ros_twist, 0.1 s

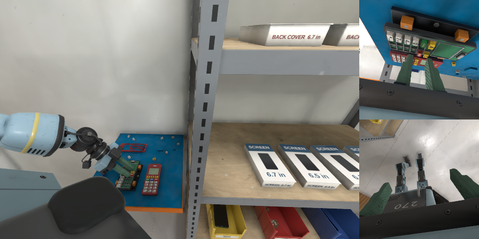R 264 -141 357, 0 0 -100, 0 -100 0, 110. L 327 469 56, 38 -50 -78, 80 60 1, 23. Base. Head 39 32. Camera 152 57 546, 66 54 -52, 63 -78 0

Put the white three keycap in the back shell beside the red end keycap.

right_twist: {linear: {x: 0.000, y: 0.000, z: 0.000}, angular: {x: 0.00, y: 0.00, z: 0.00}}
right_gripper: {position: 0.110}
left_twist: {linear: {x: 0.048, y: 0.092, z: 0.012}, angular: {x: 0.39, y: 0.37, z: 0.65}}
left_gripper: {position: 0.023}
cmd_vel: {linear: {x: 0.000, y: 0.000}, angular: {z: 0.00}}
head: {pan: 0.00, tilt: 0.00}
